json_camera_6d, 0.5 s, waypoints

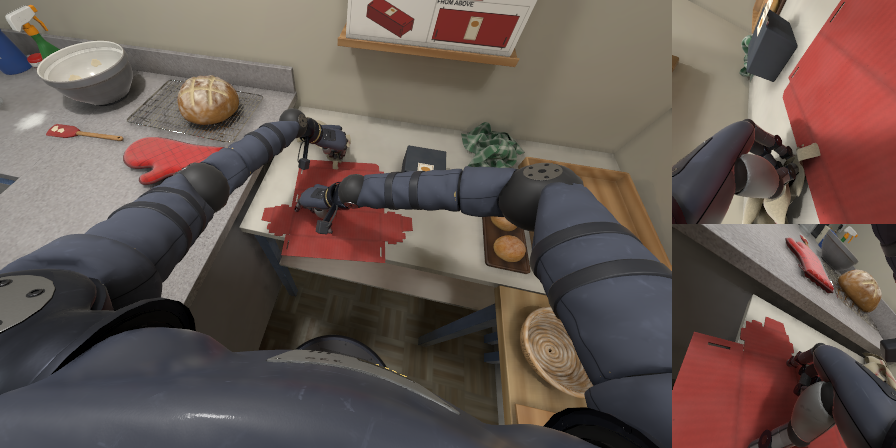R -66 -17 733, -5 47 88, -85 -48 20, 74, tips 24 -15 120, 16 104 124, 6 43 75, -10 40 66, -22 39 60. L -3 -235 850, 1 9 100, -100 7 1, 0, tips 24 -46 122, 26 -60 127, 5 -38 118, -10 -43 56, -22 -42 51. Base. Camera 636, 0 -51 -86
{"right": {"position": [-0.066, -0.017, 0.733], "rotation": [-0.519, 0.740, -0.428, -0.853, -0.480, 0.204], "gripper": 0.074, "thumb": [0.024, -0.015, 0.120], "index": [0.016, 0.104, 0.124], "middle": [0.006, 0.043, 0.075], "ring": [-0.010, 0.040, 0.066], "little": [-0.022, 0.039, 0.060]}, "left": {"position": [-0.003, -0.235, 0.850], "rotation": [0.066, 0.994, -0.091, -0.998, 0.067, 0.007], "gripper": 0.000, "thumb": [0.024, -0.046, 0.122], "index": [0.026, -0.060, 0.127], "middle": [0.005, -0.038, 0.118], "ring": [-0.010, -0.043, 0.056], "little": [-0.022, -0.042, 0.051]}, "base": [0.000, 0.000, 0.000]}

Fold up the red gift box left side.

{"right": {"position": [-0.063, -0.017, 0.740], "rotation": [-0.517, 0.743, -0.425, -0.854, -0.486, 0.187], "gripper": 0.059, "thumb": [0.020, -0.008, 0.123], "index": [0.016, 0.105, 0.123], "middle": [0.006, 0.044, 0.075], "ring": [-0.010, 0.040, 0.066], "little": [-0.022, 0.039, 0.060]}, "left": {"position": [-0.029, -0.233, 0.851], "rotation": [-0.010, 0.989, -0.146, -0.998, -0.002, 0.058], "gripper": 0.000, "thumb": [0.020, -0.072, 0.106], "index": [0.019, -0.035, 0.117], "middle": [0.005, -0.037, 0.117], "ring": [-0.010, -0.043, 0.056], "little": [-0.021, -0.042, 0.051]}, "base": [0.000, 0.000, 0.000]}
